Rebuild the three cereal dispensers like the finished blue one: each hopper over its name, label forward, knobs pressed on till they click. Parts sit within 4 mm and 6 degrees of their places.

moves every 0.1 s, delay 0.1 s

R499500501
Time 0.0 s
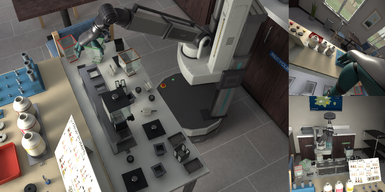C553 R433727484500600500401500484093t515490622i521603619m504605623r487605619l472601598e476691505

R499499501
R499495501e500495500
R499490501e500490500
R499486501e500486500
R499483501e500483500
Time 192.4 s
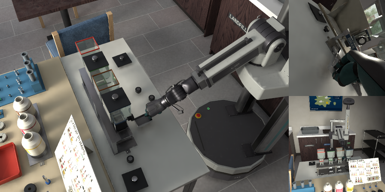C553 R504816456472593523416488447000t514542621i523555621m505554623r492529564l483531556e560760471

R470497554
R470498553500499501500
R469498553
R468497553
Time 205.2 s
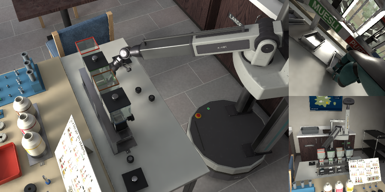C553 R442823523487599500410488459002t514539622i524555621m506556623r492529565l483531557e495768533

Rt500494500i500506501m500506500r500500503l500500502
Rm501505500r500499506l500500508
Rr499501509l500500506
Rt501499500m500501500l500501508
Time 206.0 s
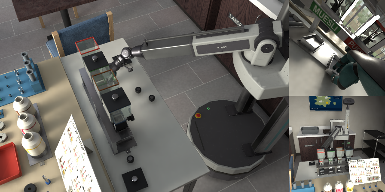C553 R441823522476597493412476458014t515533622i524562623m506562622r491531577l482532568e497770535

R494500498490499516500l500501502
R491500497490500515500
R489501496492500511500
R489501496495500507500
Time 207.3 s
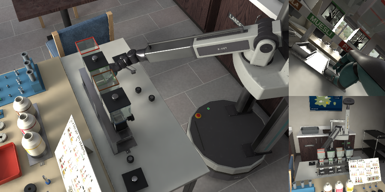C553 R442819522454586478422449464016t515532622i524563623m506563622r492531578l482532570e508777541

R551490489504498485500t500489500i500511500m500510500
R552492481505498484500t500489500i500511499m500511500
R552494476506498484500t500490500i500509499m500509500
R552495474507498483500i500506499
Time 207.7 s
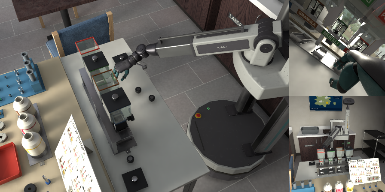C553 R464814517473595482415468459042t515519622i524576624m506576623r492531578l482532570e523765534

R549496474508499483500i500503499
R544498477510500485500
R532504484509501488500
R519508492507501491500
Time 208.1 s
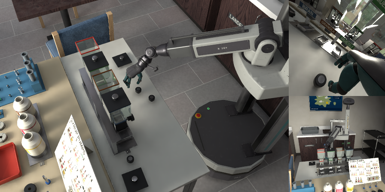C553 R485813507494600494410492456050t515515622i524580623m506580622r492531578l482532570e534757521

R508507497504501494500
hold
hold
hold
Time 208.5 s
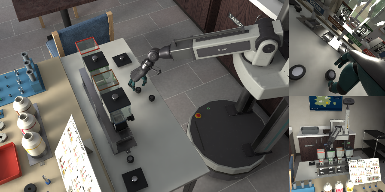C553 R489815506501600499410500457051t515515622i524581623m506580622r492531578l482532570e535756519

R499508500500499500500
R499516500501499500500i500498500m500499500
R499518500t500503500i500496500m500497500
R499514500t501510499i499494500m500495500r500500498l500500499
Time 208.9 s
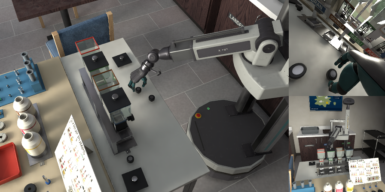C553 R489820506501600500410501456050t515515622i524580623m506580622r492531578l482532570e534761519

R499509500t500499500i500499500m501500500r500500499l500500501
Rt500500501i500501500m501500500
Rt500510498i500493499m500493499r500499498l501500499
Rt500498500i500498500m500499500r499500500l500500501
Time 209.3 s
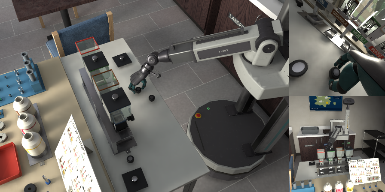C553 R488823506501600500410501456044t515518622i524577623m507577622r492532578l482532570e534763519

Rt500498500i500496500m500498500
Rt500499501i500497500m500497501r500500501
Ri500496500
Rt500504500i500496500m500496500
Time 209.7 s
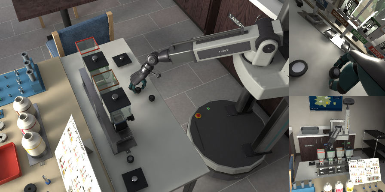C553 R488823506501600500410501456036t515520622i524571623m507572623r491531579l481532571e534762519

Rt500505500m500497500r500500499
Rt500503500i500499500
Rt501519494i499492498m499490496r500499497l501500498
Rt504534486i498483496m499482493r500499496l502499496
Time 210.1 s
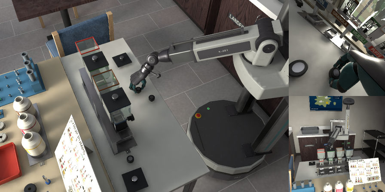C553 R488823506501600500410501456031t515523622i524569623m506569623r491531578l482532570e534762519

Rt504538483i498481495m499481492r500499496
Rt504536484i498480495m499480492r500499496l502499496
Rt503533486i498481495m499481493r500499496l502499496
Rt503529489i498484496m500484494r500499496l501499496
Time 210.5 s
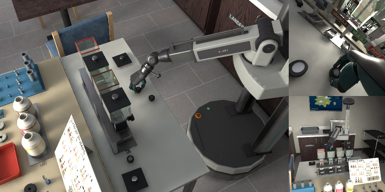C553 R488823506501600500410501456028t516525622i524568623m505568623r492530573l483530564e534762519

Rt502524492i498488497m501487496r500499496l501499496
Rt501518495i498491498m501490497r500499496
R499499500500500501500t500511497i499495499m500494498r500499496l501500498
R499490501500499504500t500508498i499496499m500495498r500499496l500501498
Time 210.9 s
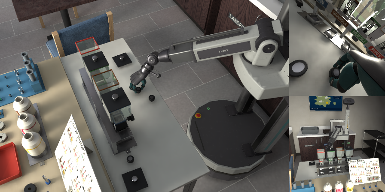C553 R488822506500600500410500456030t515524622i524568623m506569623r492529569l484529560e534762519

R496481502500497509500t500507498i499497499m500496498r500499496l500501499
R488479506500493519500t500510497i499495499m500494498r500500497
R479481511500490528500t501517495i499491498m500491497l500501500
R472483516499489532500t502527491i498487497m499486495r500501498
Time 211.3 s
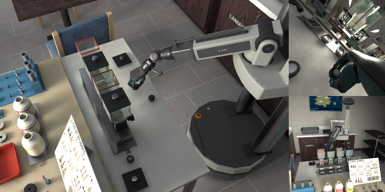C553 R483814508475597499417478448030t515523622i524568623m507569623r492528567l483530558e539761523

R468483518498489533500t503533487i498483496m499483493
R467483519496490534500r500500497l501500500
R467482519495490534500t503531488i498484496r500500497
R467481519494490533500t503528489i498486496m500485494l501500499
